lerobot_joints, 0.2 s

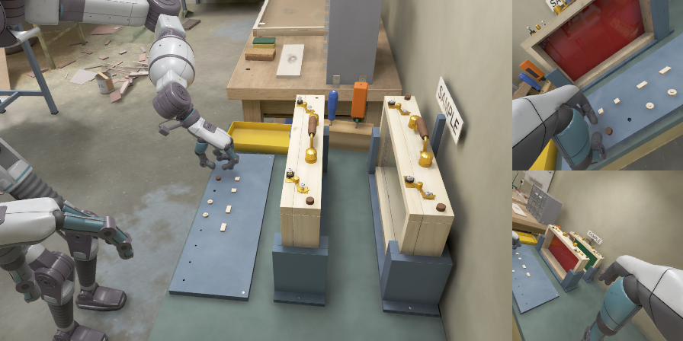R joints 74 99 -54 111 118 -34 -29, 620 -516 347, 25 15 -96, 84 46 29, 119, tips 21 -14 152, 30 130 154, 6 130 155. L joints 90 47 -98 117 25 -70 86, 643 118 29, 0 0 -100, -100 0 0, 7, tips 24 -38 133, 26 -79 135, 9 -54 93. Torso joints 473. Base. Camera 954 -828 783, -16 77 -62, 99 15 -6
{"right_j1.pos": 73.6, "right_j2.pos": 98.8, "right_j3.pos": -54.1, "right_j4.pos": 110.7, "right_j5.pos": 117.8, "right_j6.pos": -33.6, "right_j7.pos": -29.1, "right_grip.pos": 100, "right_thumb_x.pos": 21.3, "right_thumb_y.pos": -13.6, "right_thumb_z.pos": 151.9, "right_index_x.pos": 29.9, "right_index_y.pos": 129.6, "right_index_z.pos": 153.6, "right_middle_x.pos": 5.7, "right_middle_y.pos": 130.3, "right_middle_z.pos": 154.5, "left_j1.pos": 90.2, "left_j2.pos": 47.1, "left_j3.pos": -97.9, "left_j4.pos": 117.1, "left_j5.pos": 25.3, "left_j6.pos": -69.6, "left_j7.pos": 86.5, "left_grip.pos": 6, "left_thumb_x.pos": 23.7, "left_thumb_y.pos": -38.4, "left_thumb_z.pos": 133.3, "left_index_x.pos": 26.2, "left_index_y.pos": -78.5, "left_index_z.pos": 135.1, "left_middle_x.pos": 8.8, "left_middle_y.pos": -54.0, "left_middle_z.pos": 92.8, "t1.pos": 472.9, "forward.pos": 0.0, "left.pos": 0.0, "turn_left.pos": 0.0}

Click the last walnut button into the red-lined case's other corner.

{"right_j1.pos": 73.6, "right_j2.pos": 98.8, "right_j3.pos": -54.2, "right_j4.pos": 110.6, "right_j5.pos": 117.8, "right_j6.pos": -33.6, "right_j7.pos": -29.1, "right_grip.pos": 100, "right_thumb_x.pos": 21.2, "right_thumb_y.pos": -13.5, "right_thumb_z.pos": 151.9, "right_index_x.pos": 30.0, "right_index_y.pos": 129.5, "right_index_z.pos": 153.6, "right_middle_x.pos": 5.7, "right_middle_y.pos": 130.2, "right_middle_z.pos": 154.5, "left_j1.pos": 89.8, "left_j2.pos": 47.0, "left_j3.pos": -98.0, "left_j4.pos": 116.8, "left_j5.pos": 24.9, "left_j6.pos": -69.4, "left_j7.pos": 86.6, "left_grip.pos": 6, "left_thumb_x.pos": 23.8, "left_thumb_y.pos": -38.8, "left_thumb_z.pos": 133.3, "left_index_x.pos": 26.2, "left_index_y.pos": -78.6, "left_index_z.pos": 135.0, "left_middle_x.pos": 8.8, "left_middle_y.pos": -54.1, "left_middle_z.pos": 92.1, "t1.pos": 473.1, "forward.pos": 0.0, "left.pos": 0.0, "turn_left.pos": 0.0}
